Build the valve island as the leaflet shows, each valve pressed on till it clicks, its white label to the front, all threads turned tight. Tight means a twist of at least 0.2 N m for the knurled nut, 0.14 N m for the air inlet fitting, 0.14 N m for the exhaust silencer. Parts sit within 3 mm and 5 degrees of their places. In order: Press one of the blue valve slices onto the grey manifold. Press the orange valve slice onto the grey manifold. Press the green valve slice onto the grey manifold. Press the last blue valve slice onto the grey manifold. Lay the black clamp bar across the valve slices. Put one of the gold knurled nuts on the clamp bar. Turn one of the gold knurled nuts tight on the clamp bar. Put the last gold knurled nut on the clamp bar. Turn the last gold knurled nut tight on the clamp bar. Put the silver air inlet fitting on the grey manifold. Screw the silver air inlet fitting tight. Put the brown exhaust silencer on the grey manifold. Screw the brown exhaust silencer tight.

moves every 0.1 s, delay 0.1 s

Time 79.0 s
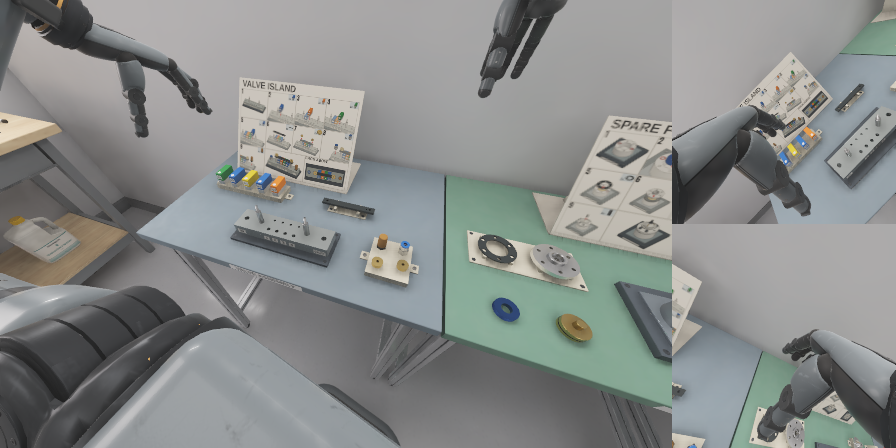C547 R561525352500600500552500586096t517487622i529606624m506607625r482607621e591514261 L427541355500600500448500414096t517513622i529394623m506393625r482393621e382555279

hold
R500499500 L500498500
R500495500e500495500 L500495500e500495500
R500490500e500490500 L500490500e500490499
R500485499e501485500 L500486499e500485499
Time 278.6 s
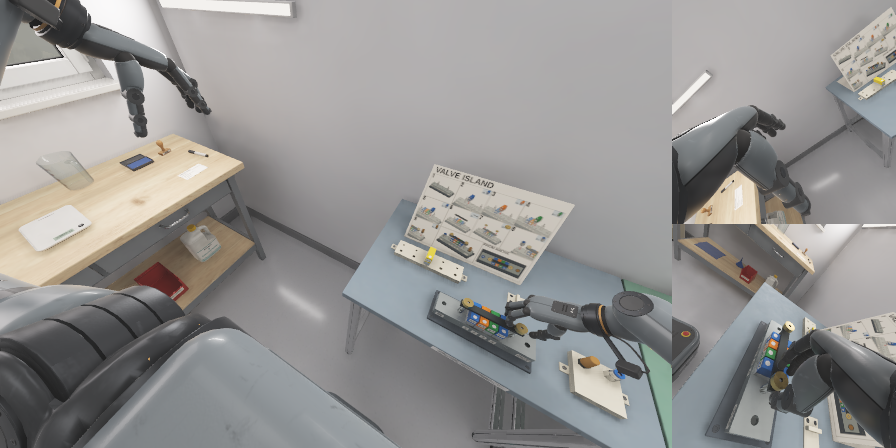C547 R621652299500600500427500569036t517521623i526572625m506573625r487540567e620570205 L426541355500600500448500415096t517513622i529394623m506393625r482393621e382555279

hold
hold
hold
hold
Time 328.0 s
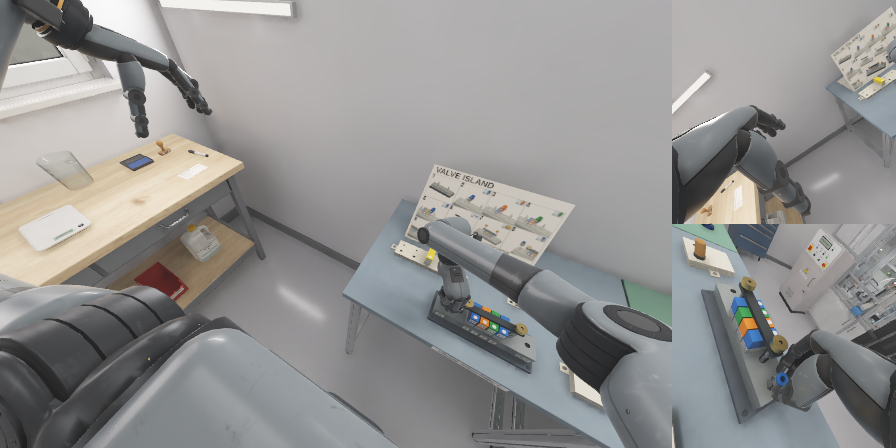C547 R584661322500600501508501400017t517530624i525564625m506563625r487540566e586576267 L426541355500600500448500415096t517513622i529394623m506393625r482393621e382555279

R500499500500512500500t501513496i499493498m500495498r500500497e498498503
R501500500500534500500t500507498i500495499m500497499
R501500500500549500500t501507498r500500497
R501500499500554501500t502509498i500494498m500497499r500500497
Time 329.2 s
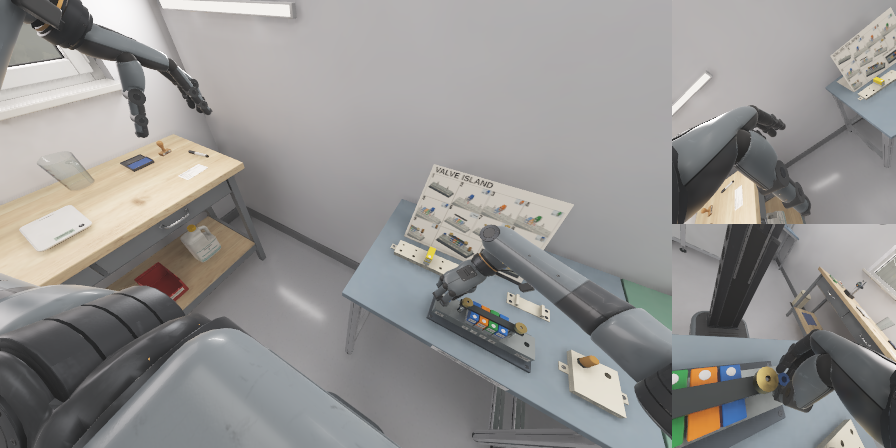C547 R584661323500600501406500465018t516530623i525565625m506564624r487540562e602578253 L426541355500600500448500415096t517513622i529394623m506393625r482393621e382555280

R498499502500445499500i500502500
R499499500500445499500t501498500m500502500r500500502e467494527
R500499499500445499500t501503501i500495500m500496501r500500505
R500499499500445498500m500496501
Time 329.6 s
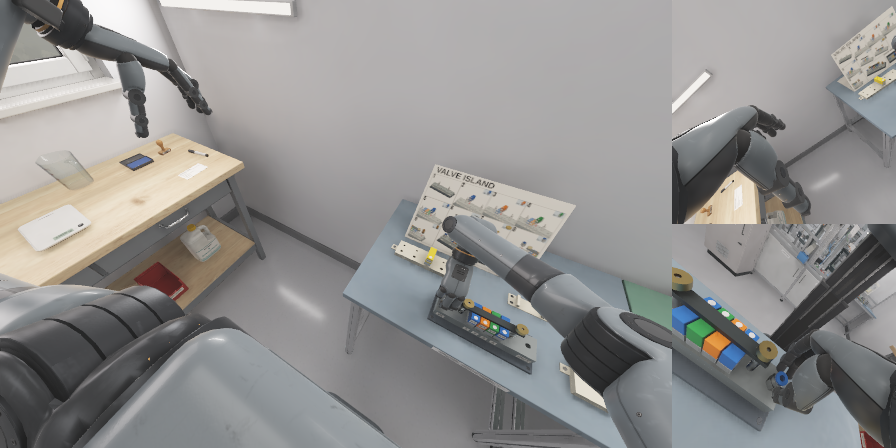C547 R584661322500600501459501409022t516528623i525567625m506566624r487540563e588577265 L427541355500600500448500415096t517513622i529394623m506393625r482393621e382556279

R499500500500469499500
R500500501500511499500t500503499i500498499m500499499
R501501500500542500500t501510497i500495498m500497498r500500498
R501501500500553501500t501512496i499493497m500495497r500500497e515501491
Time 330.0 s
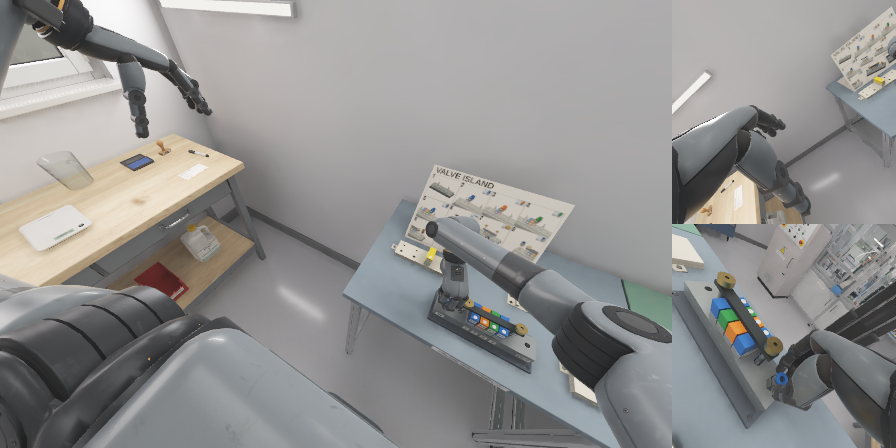C547 R584661323501600501476501403015t516531623i525564625m506562624r487540567e585577268 L426541355500600500448500415096t517513622i529394623m506393625r482393621e382556279

R502500499500554501500i499493498r500500497
R501500499500554501500t503513496i499492498m500495498r500500497
R501500498500554501500t503506498i500496499m500497499r500500499e539503462
R501499498500554501500t502500500i500501500m500500501r500500502
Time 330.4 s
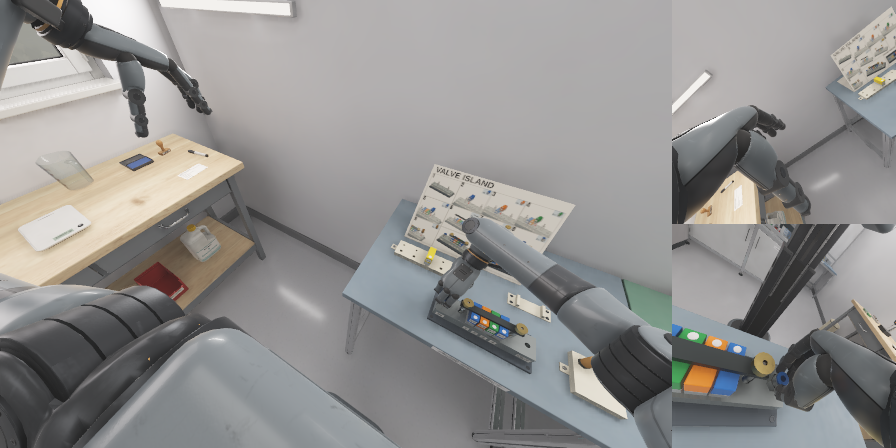C547 R584661322501600500414501449012t513533622i525563624m506560623r487541563e594578260 L426541355500600500448500415096t517513622i529394623m506393625r482393621e382555279

Rt502499500m500502500r500500502
R500499499501488501500t502498501i500502500m500502500
R500500501501457500500t501498500i500502500m500502499
R498500502500446499500t500497500i500503500m500502499e461495541
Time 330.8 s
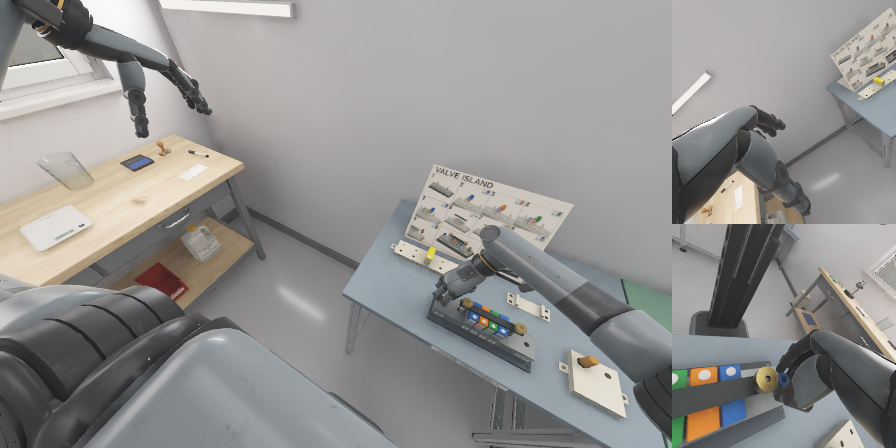C547 R584661323500600501406500465018t515530623i525565624m506563624r487540564e602579252 L426541355500600500448500415096t517513622i529394623m506393625r482393621e382556280

R498500501500445499500t500498500i500501500
R499499500500445499500t500498500m500502500r500500501
R500499499500445499500t502504500i500496500m500498501r500500502
R500499499500445498500e490494510
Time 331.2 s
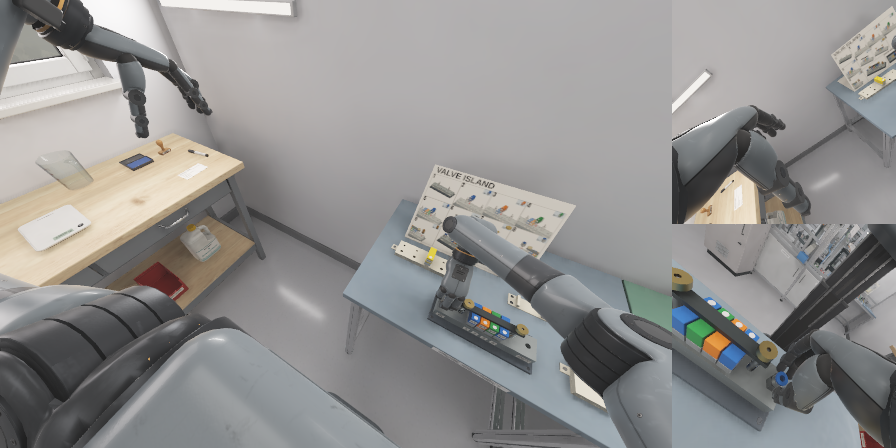C547 R584661322499600501459501409021t515528623i525566624m506565623r487540565e588577265 L426541355500600500448500414096t517513622i529394623m506393625r482393621e382556279

Rt501503501i500496500m500497501
R500500500499511499500t500502500i500499500m500501500
R501501500500543500500t501509497i500496498m500498498r500500498
R501501500500554501500t502516494i499492497m500494497r500500497
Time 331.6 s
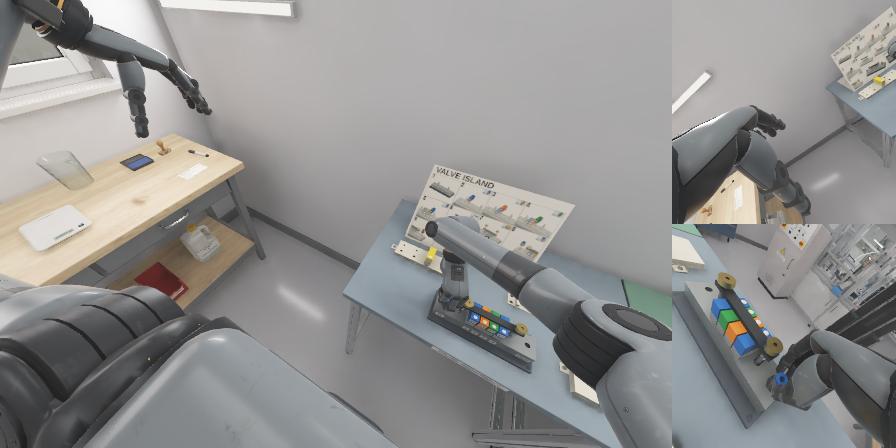C547 R584660322501600501476501403016t516531624i525564625m506563624r487541566e585576268 L426541355500600500448500414096t517513622i529394623m506393625r482393621e382555279

R502501499500554501500t502516494e526502481
R502500498500554501500i499491497r500500497
R501500498500555501500t503507498i500496499m500498499r500500499
R501500498500555501500t503499501i500501500m500501500r500500501e540503454
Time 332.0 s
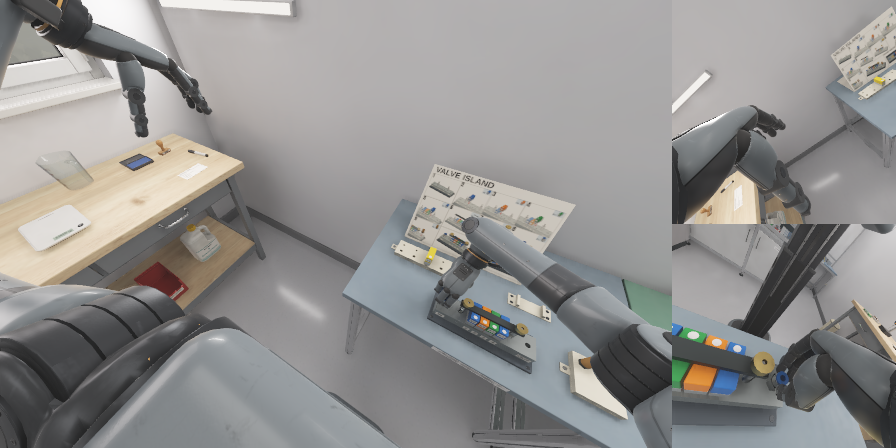C547 R584661322501600500414501449011t512534622i525563624m506560623r487541562e594578260 L426541355500600500448500415096t517513622i529394623m506393625r482393621e382555279

R501499497501530501500t504498501m500502500r500500502
R501499498501488501500t503497501i500502500m500503501
R499500500500457500500t502498500i500502500m500502500
R498500501500446499500
